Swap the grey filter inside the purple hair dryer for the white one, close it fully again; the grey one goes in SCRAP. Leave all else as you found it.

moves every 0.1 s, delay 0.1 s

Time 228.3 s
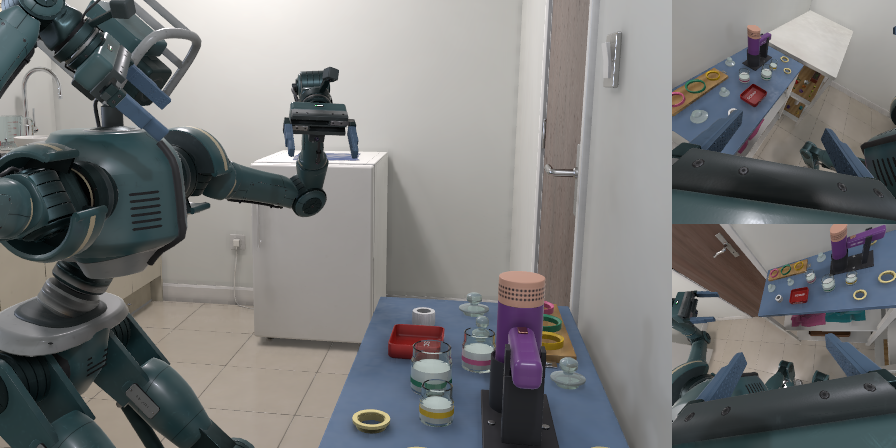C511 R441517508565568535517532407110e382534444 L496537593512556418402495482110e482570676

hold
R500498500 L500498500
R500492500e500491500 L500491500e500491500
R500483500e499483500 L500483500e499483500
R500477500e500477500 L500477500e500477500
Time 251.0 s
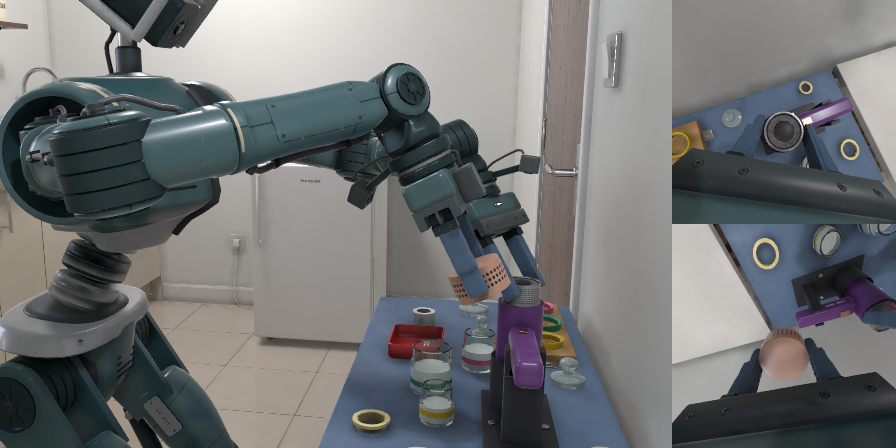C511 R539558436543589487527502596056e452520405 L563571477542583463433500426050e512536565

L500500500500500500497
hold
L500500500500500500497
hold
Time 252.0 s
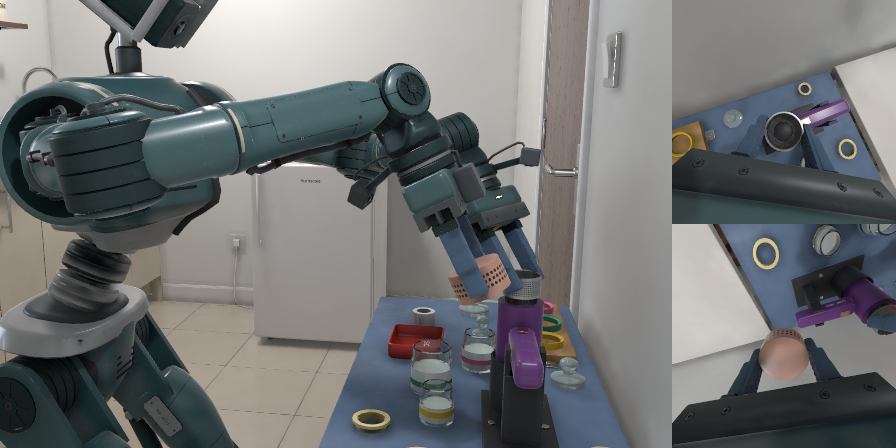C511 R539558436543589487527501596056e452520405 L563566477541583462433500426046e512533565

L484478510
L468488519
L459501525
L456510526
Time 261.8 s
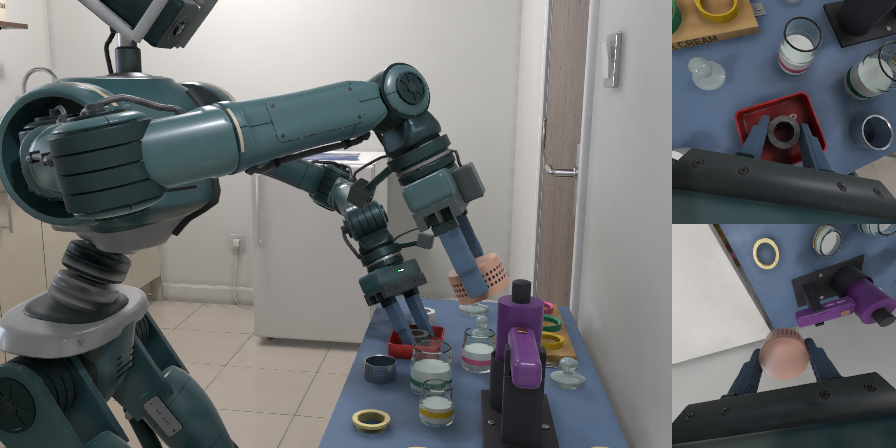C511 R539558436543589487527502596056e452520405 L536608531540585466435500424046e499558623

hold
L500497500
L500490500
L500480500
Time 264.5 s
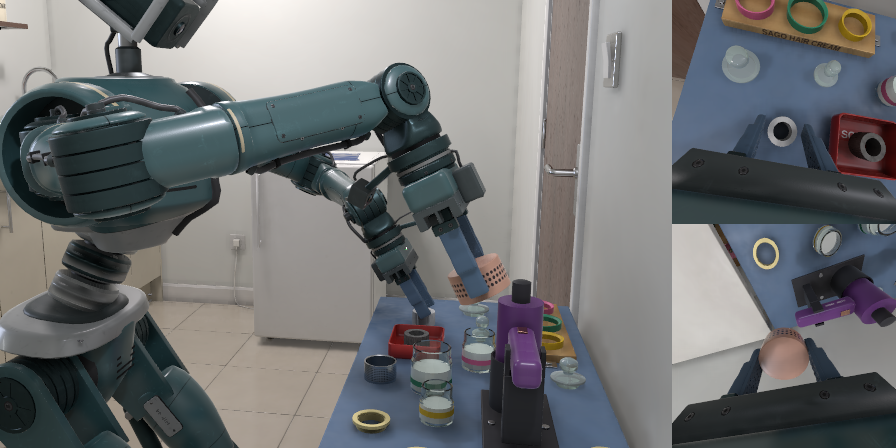C511 R539558436543589487527502596056e452520405 L542607563551585488478500403050e488553639

L500507501
hold
L500500500
hold
L500500500500500500497
hold
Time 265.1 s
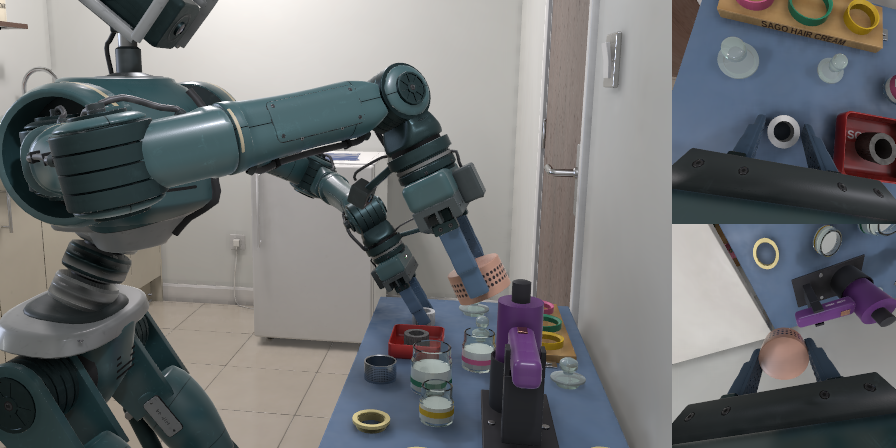C511 R539558436543589487527502596056e452520405 L542609564551585489478500403050e488553639

hold
L500500500500500500497
hold
L500500500500500500497
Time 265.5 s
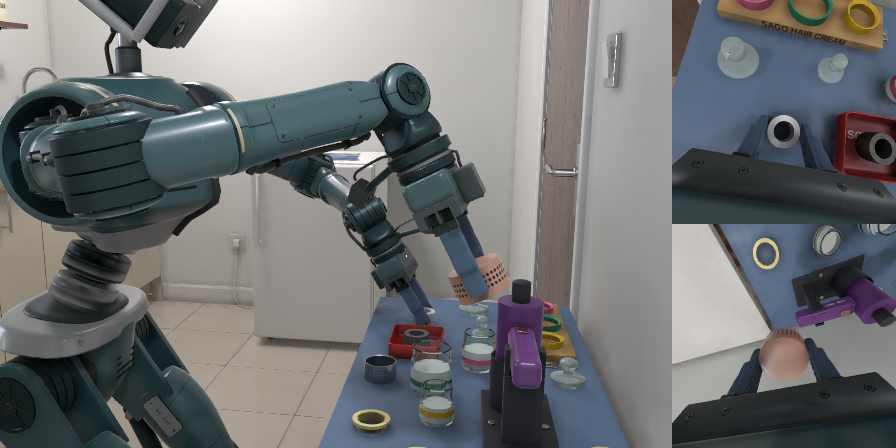C511 R539558436543589487527502596056e452520405 L542609564551585489478500403044e488553639

hold
L500500500500500500497
hold
hold
L500498500
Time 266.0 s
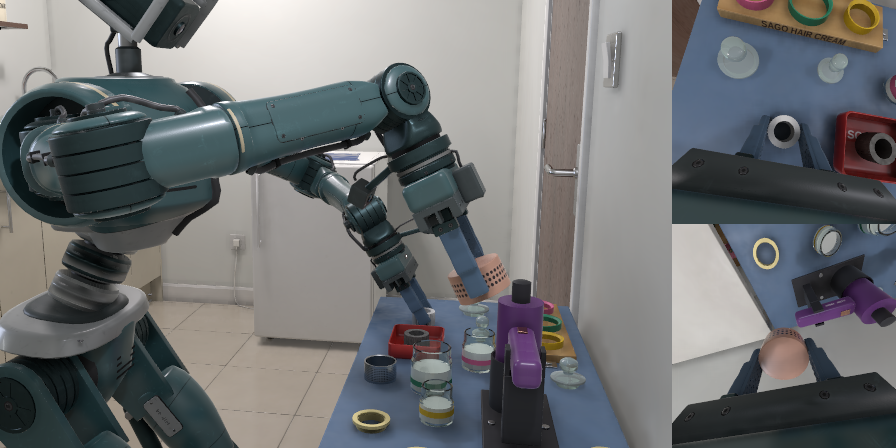C511 R539558436543589487527502596056e452520405 L542609564551585489478500403040e488553639

L500490499e503493501
L501480497500501500500
L502470488500503500500
L504463477500505500500
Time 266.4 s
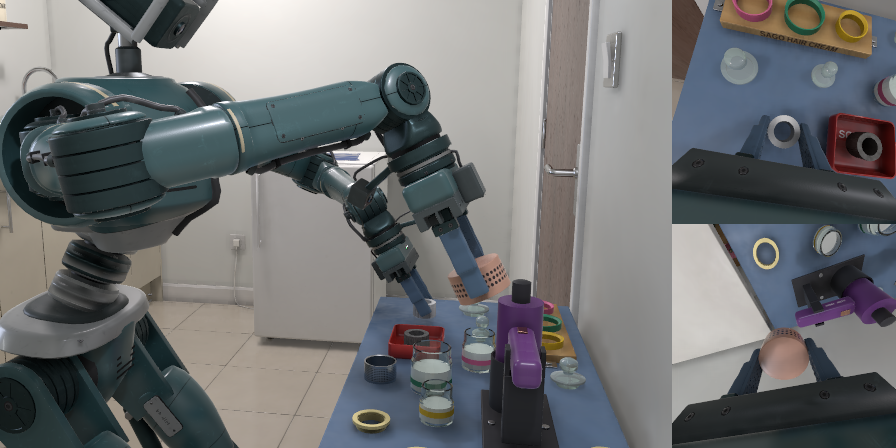C511 R539558436543589487527502596056e452520405 L543601561551585487476500403040e490550639

L506465465500508500500
L508469458500510500500
L508471455501511500500
L508471455501510500500
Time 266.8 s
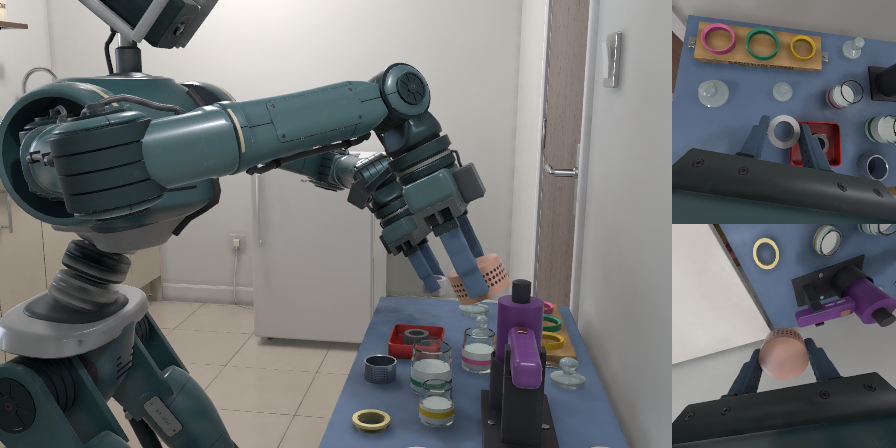C511 R539558436543589487527502596056e452520405 L546587544548585481462500407040e501548626

L508471455500510500500e524487463
L508471455500511500500
L508472456500511500500
L508471455500510500500
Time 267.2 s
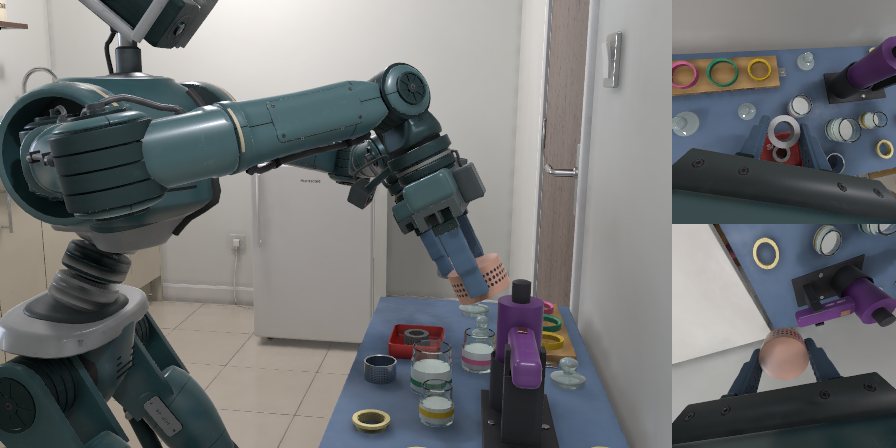C511 R539558436543589487527502596056e452520405 L549574524544586473448500414040e510542610

L508471455500510499500
L508472455499510499500
L508475454499509500500
L509479452500508500500
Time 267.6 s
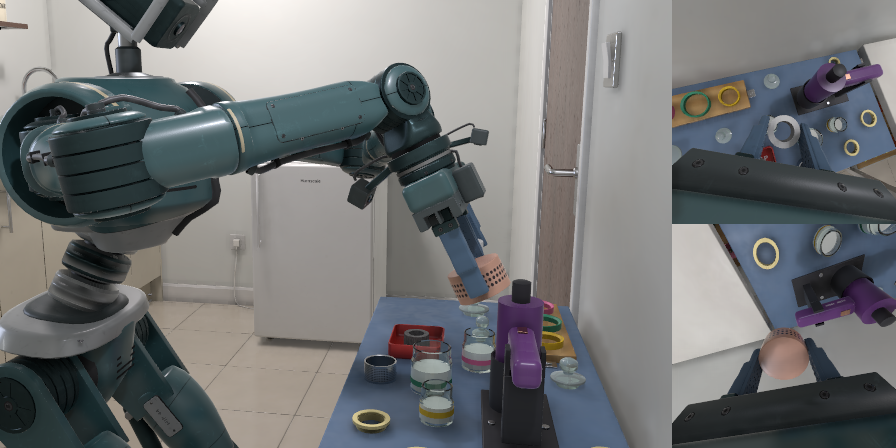C511 R539558436543589487527502596056e452520405 L553562504540586467436500423040e514536592

L509487450
L509496453500502499500
L507504465
L505509480
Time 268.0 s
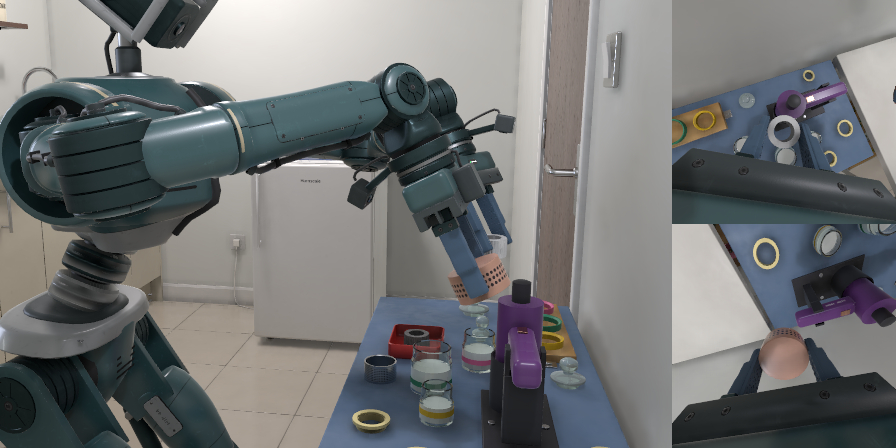C511 R539558436543589487527502596056e452520405 L556559485538586465432500426040e514531573

L503508493
L501504498
hold
hold
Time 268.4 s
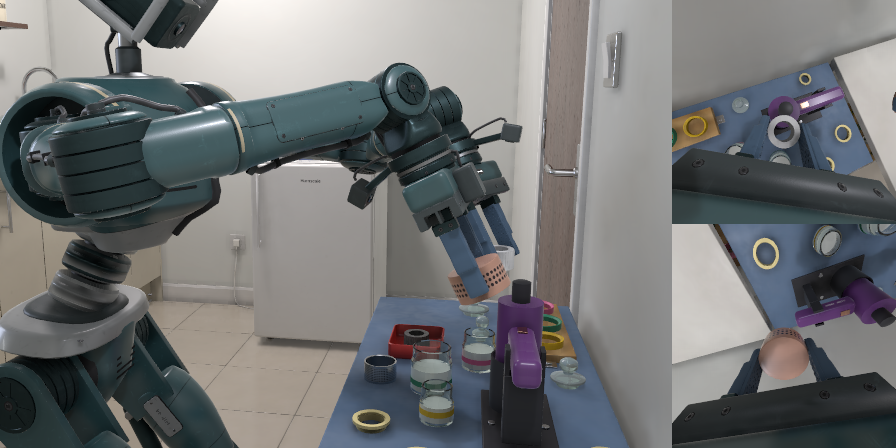C511 R539558436543589487527501596056e452520405 L557561483539585465433500426040e513532571

L500500501
hold
hold
hold
L506500494
